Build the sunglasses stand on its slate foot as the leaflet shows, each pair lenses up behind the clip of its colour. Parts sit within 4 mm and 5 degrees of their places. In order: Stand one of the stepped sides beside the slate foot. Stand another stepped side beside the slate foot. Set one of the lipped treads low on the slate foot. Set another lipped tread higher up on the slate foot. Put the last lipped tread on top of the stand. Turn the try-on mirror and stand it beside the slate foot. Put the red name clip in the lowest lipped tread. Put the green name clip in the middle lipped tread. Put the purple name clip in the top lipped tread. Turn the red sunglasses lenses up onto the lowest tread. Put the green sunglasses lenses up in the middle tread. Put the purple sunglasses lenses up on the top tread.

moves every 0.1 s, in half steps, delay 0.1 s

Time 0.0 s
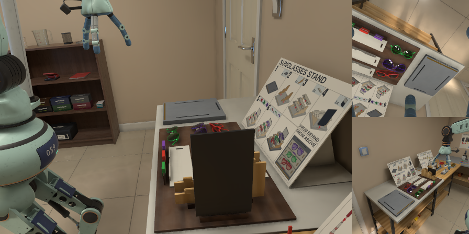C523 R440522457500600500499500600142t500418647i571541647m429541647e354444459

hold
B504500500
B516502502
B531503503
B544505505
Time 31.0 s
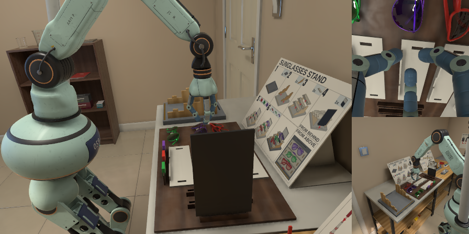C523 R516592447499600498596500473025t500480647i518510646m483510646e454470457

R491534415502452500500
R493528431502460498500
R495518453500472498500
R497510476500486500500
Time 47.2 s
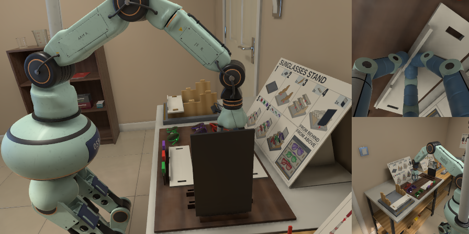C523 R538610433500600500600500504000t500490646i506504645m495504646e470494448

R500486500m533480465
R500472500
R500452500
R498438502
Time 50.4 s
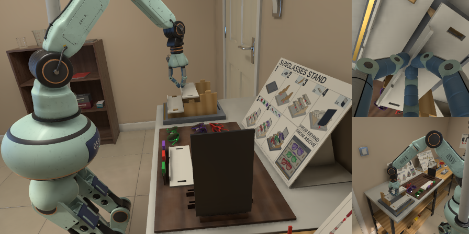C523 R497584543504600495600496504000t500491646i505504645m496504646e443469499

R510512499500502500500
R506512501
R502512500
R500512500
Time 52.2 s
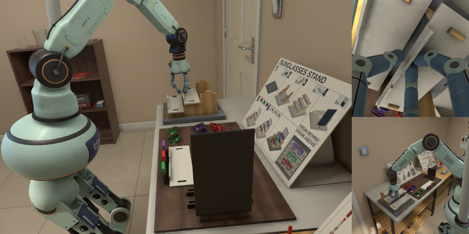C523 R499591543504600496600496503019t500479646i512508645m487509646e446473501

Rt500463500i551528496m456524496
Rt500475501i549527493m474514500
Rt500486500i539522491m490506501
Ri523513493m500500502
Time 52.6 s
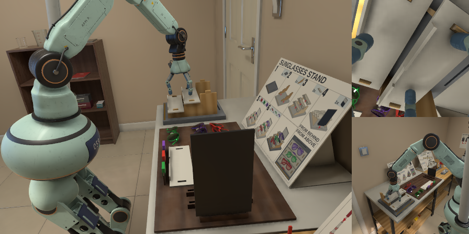C523 R499591543504600496600496503113t500438647i556534643m443533645e446473501

Ri520510495
R503502506i518508496m502499501
Ri517507497
Ri517506498
R503500508i516505498
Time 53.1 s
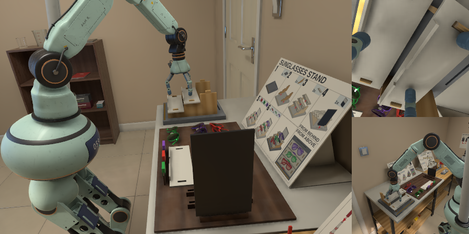C523 R499591542504600496600496503113t500437647i558535644m445532647e446473501

R503490508i516505498
R501476506i516504498
R500454498i515503498
R500440484i496497501
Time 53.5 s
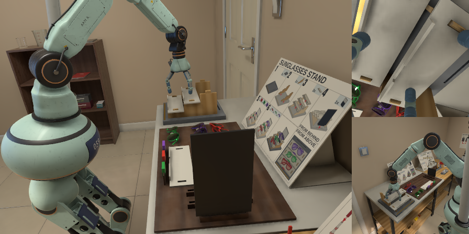C523 R500588543504600496600496503119t500437647i566538644m446531647e445472500

R501450456500500502500i485494503
R500470428i484494503
R500486403
R501494390
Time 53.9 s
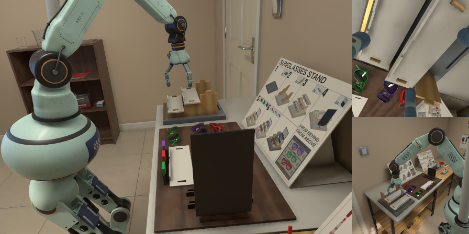C523 R499578531504600496600497503112t500437647i558533646m446531647e440463490

R500496381502500502500i498499500
R499496377
R499496377
R499496379
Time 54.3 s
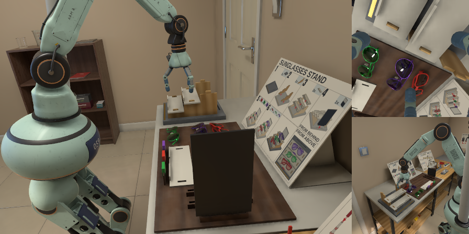C523 R500577505503600498600497503110t500437647i555532647m446531647e437458478

R500500381500500502500
R501506379
R501516377500500502500
R503522380
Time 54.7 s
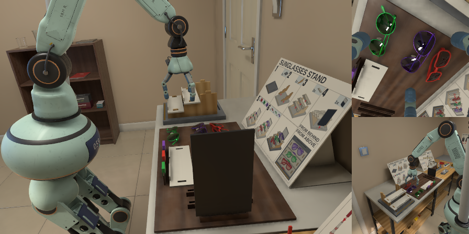C523 R500577483502600499600498503110t500437647i555532647m446531647e435456470

R500530381
R500536385
R501544390500500502500
R501550390
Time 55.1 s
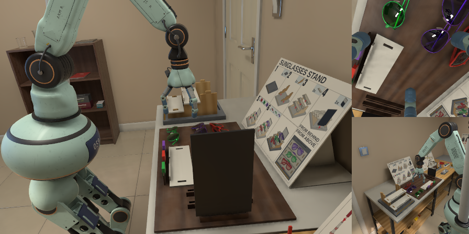C523 R500584457501600499600499503110t500437647i555532647m446531647e439458462

R500550400
R501546414
R500534440
R500522462
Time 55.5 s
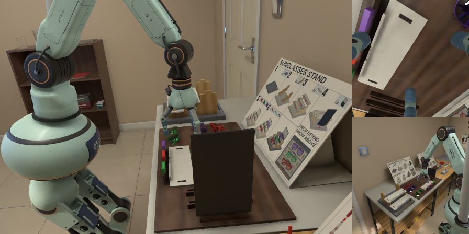C523 R500595434500600500600500503110t500437647i555532647m446531647e447465450

R500512482500500500500
hold
hold
hold
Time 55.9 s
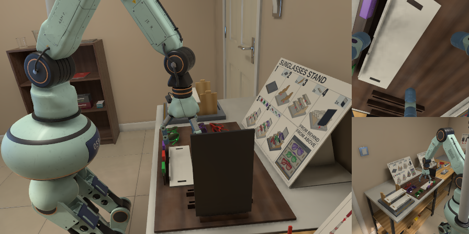C523 R500597430500600500600500503110t500437647i555532647m446531647e448467448

R500512502
R500526502
R500534502
R500532502498498500500
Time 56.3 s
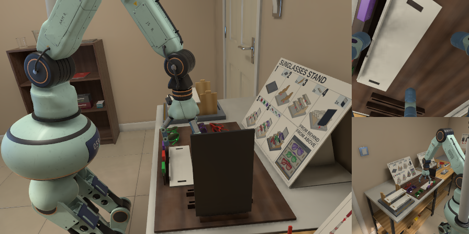C523 R500600430500600500600500503110t500437647i555532647m446531647e450468448

R498524500
R496518500
R496514500
R498512500
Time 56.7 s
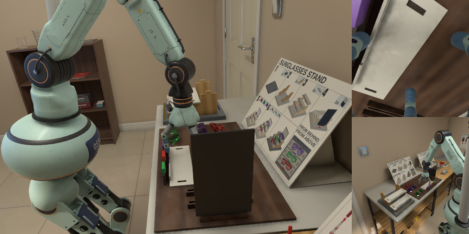C523 R499606431500600499600500504110t500437647i555532647m446531647e453471447

R502506500
R504504500
R506502501
R510500501
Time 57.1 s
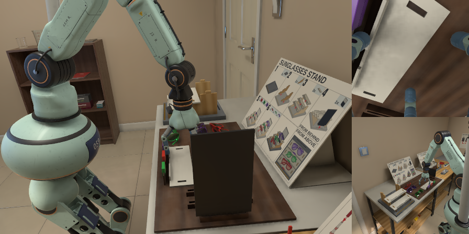C523 R500607431500600499600500504110t500437647i555532647m446531647e454472447

R512500499
R510502499
hold
R502500500
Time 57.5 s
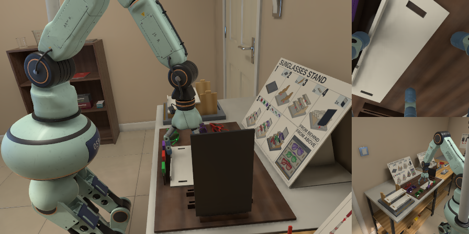C523 R502607431500600499600500504111t500436646i555532647m446531647e455473447

hold
hold
R496500500t500501500
R492500501
R490504501
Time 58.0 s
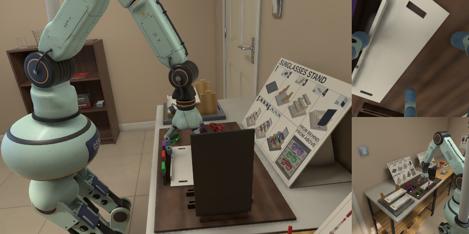C523 R501607431500600499600500504110t500437646i555532647m446531647e455473447

R492508499
R496508500
R498508500
hold
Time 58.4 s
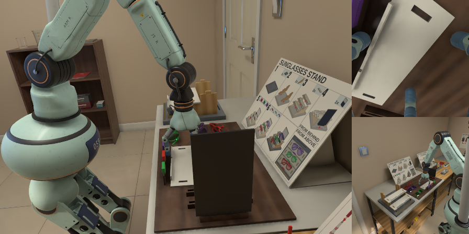C523 R500609431500600499600500504110t500437646i555532647m446531647e455473447

R500502500
hold
hold
Rt500522500i481489500m519489500
Rt500527501i481489501m519489501
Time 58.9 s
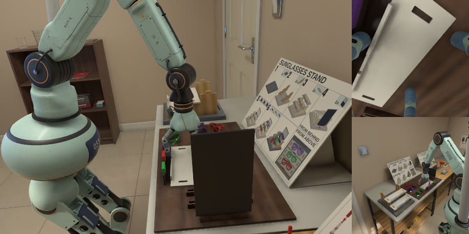C523 R500609431500600499600500504103t500441647i552530647m449530647e455473447

Rt500528499i482490500m518490500
Rt500524498i485491500m515491500
Ri486492499m514492499
Rt500508499i488493499m511493499
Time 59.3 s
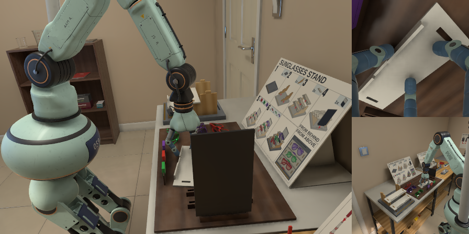C523 R500609431500600499600500504047t500474646i530517647m470517647e455473447

Rt500500501
Ri497498500
Rt500498501
Rm501500500
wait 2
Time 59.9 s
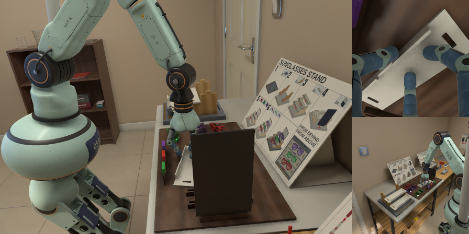C523 R500609431500600499600500504037t500474647i523513647m477513646e455473447

R496500500500510500500t500505500i496497500m504498500
R494502501500518500500
R492502501500524498500t500505500i495497500m504498500
R490502499500526498500t500503499i496498499m504498499
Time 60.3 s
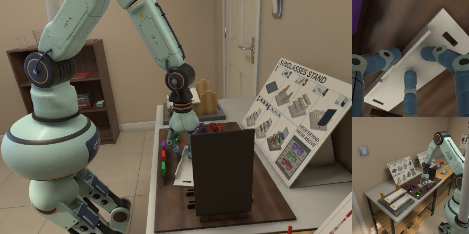C523 R499609431500600499600499493029t500478647i520511647m480512646e455473447

R490504497500522500500t500510496i488493494m512493495
R492504497500516500500t500501500i499500500m501499500
R496502498500510500500t500498501
R498500500
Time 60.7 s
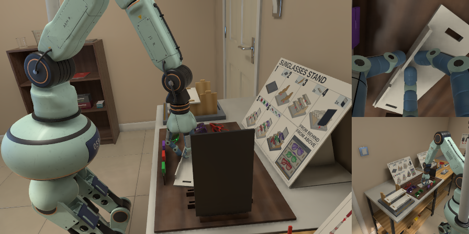C523 R497610430501600499598499480020t500482646i515509645m485509645e454473446

hold
hold
Rt500505500i496498500m503498500
hold
Rt500505500i496497500m504498500
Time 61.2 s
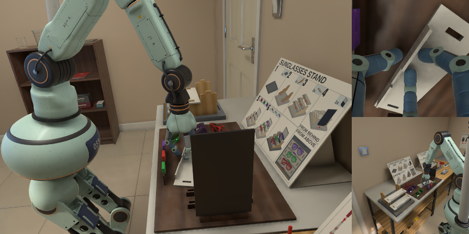C523 R497610430501600499598499480021t500482647i516509647m484509646e454473446

Rt500505500i496497500m504498500
Rt500505500i496497500m504498500
Rt500505500i496498500m504498500
Rt500505500i495498500m504498500
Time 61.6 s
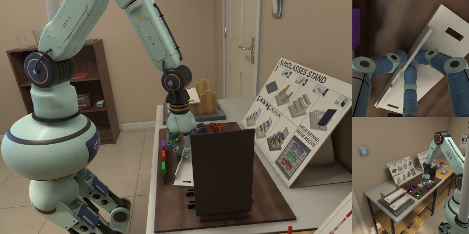C523 R497610430501600499598499480011t500487647i512507647m487507646e454473446

Rt500499500i499500500m504498500
Rm504497500
Rt500508496i491494495m507495496
Rt500521489i477486483m521487484
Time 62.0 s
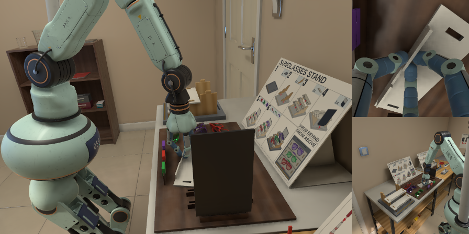C523 R497610430501600499598499480007t500487647i510506647m491506647e454473446

Rt500531479i467480469m531481469
R500498500t500531478i468479467m532480467
R500486500
R500472500
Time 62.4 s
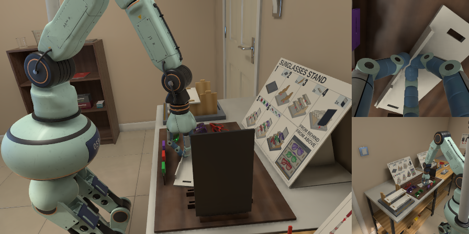C523 R497610430500600499598499480000t500492646i505505645m494505645e454472447

R500454500
R500442502
R500440516500498500500
R502448536
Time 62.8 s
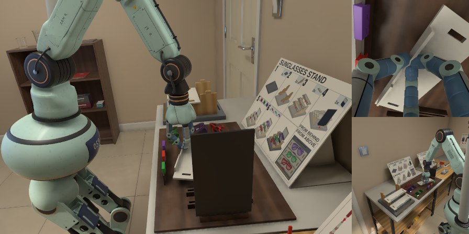C523 R497601430501600499598499480000t500492646i505505645m494505645e449467448

R505458567500496500500
R506464593498494500500
R509464609498494500500
R506462611500492500500i470478469
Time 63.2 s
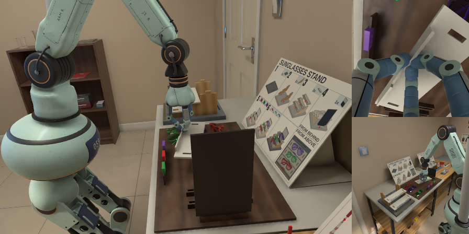C523 R498590447501600498599499483000t500492646i505505645m494505645e442460459

R508462613500492500500
R508462615500492500500
R508462615500492500500
R508460615500494498500
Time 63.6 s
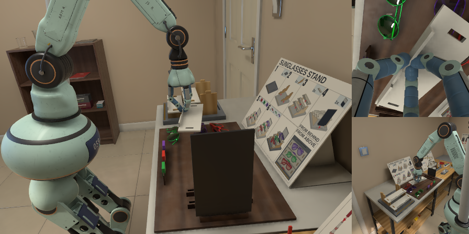C523 R500582472501600497599498489000t500492646i505505645m494505645e437457468

R508462613500494498500
R510462614500492500500
R510464614500492500500
R510464616500492500500
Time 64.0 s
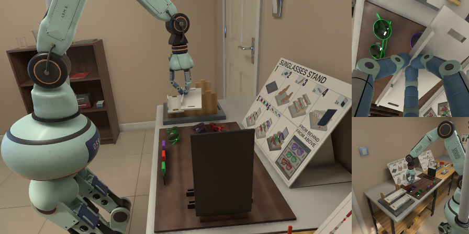C523 R501574493502600496600497493000t500492646i505505645m494505645e436457474

R514470618500492500500
R522480619500492500500
R532498614500494498500
R541512611500494498500
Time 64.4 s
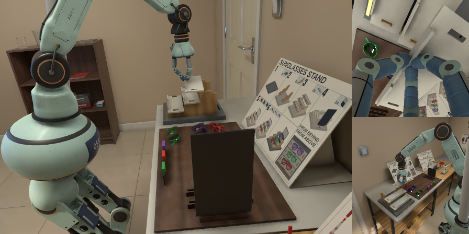C523 R504568519503600495600497499000t500492646i505505645m494505645e438460484

R546526597500494500500t499530477i471477469
R546532579500494500500
R536530556
R523520531
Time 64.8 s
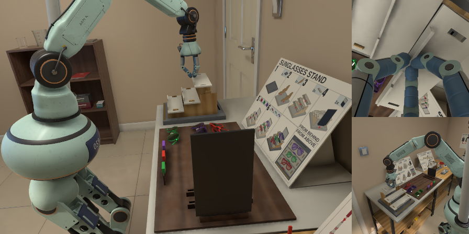C523 R514573542503600495600498504000t500492646i505505645m495505645e449475499

R511510511
R504502502
Rt500529479i468479468
R500500500500498498500
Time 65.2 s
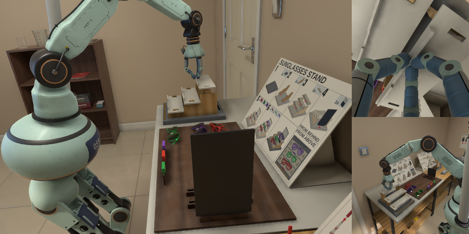C523 R516575544503600495600497504000t500492645i505505645m495505645e450477500

hold
hold
R504504498500500502500i469479468
R506508499500498504500
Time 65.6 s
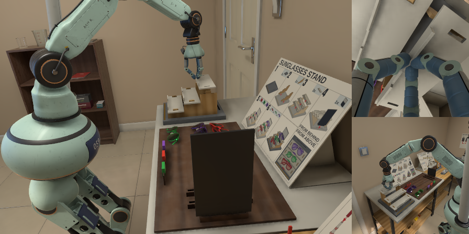C523 R516575544504600495600496505000t500492646i504505645m494505645e451477500

R506510499
R504510498
R502512498
R502514500
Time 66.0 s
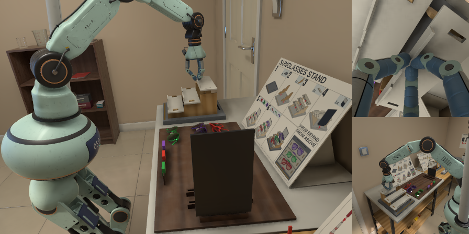C523 R517578544502600495600498506000t500492646i504505644m494505645e452479501

R502516500
R500514500
R500514500
R500512500
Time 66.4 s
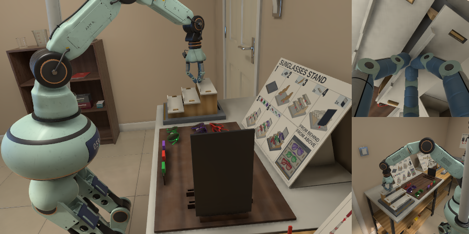C523 R517581544502600495600498506000t500492646i504505644m494505645e453480501

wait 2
Rt500523485i475483478m525484478
Rt500508496i490494494m510494494
Rt500499500i501500500m499500500
Rt500497500i503501500m498501500
R500504500t500495500i504502500m496502500
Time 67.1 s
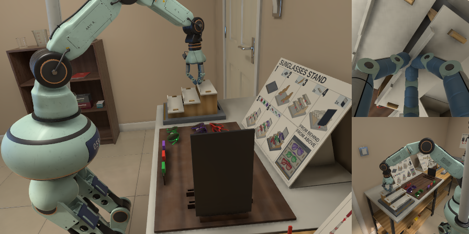C523 R518582544502600495600498506003t500490646i506507645m493506646e453480501

Rt500488500i510504501m491504501
Rt500488500i512504501m489504501
Rt500492500
Rt500498500i509503501
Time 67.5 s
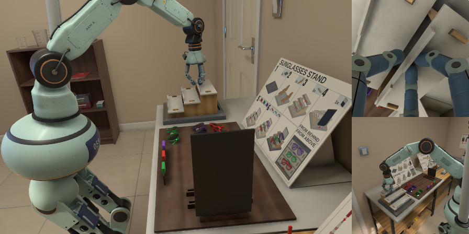C523 R517582544502600495600498506022t500478646i514509645m484510646e453481501

Ri507503502
R502498500i506502502
R502486500i505502502
R500468498
